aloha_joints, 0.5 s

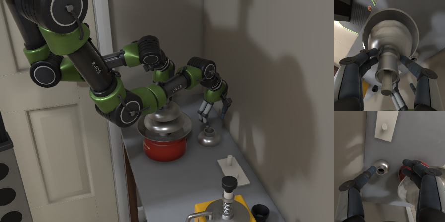R joints -14 18 74 -8 -54 -167, 630 -96 162, -2 0 -100, -100 -7 2, 57, tips 0 -38 146, 12 37 147, -12 36 146. L joints -31 5 101 -29 -81 -131, 496 29 220, -3 -2 -100, 94 34 -3, 45, tips 0 31 145, 12 -32 147, -12 -31 147. Torso joints 814. Camera -176 -1160 1101, 41 72 -56, 86 -51 -2
[-0.540, 0.093, 1.763, -0.505, -1.411, -2.280, 0.36, 0.000, 0.031, 0.145, 0.012, -0.032, 0.147, -0.012, -0.031, 0.147, -0.246, 0.317, 1.296, -0.141, -0.948, -2.919, 0.45, 0.000, -0.038, 0.146, 0.012, 0.037, 0.147, -0.012, 0.036, 0.146, 0.814]

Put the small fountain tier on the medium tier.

[-0.534, 0.158, 1.964, -0.496, -1.642, -2.413, 0.56, 0.000, 0.045, 0.145, 0.012, -0.043, 0.147, -0.012, -0.044, 0.147, -0.246, 0.317, 1.295, -0.141, -0.948, -2.919, 0.45, 0.000, -0.038, 0.146, 0.012, 0.037, 0.147, -0.012, 0.037, 0.146, 0.815]
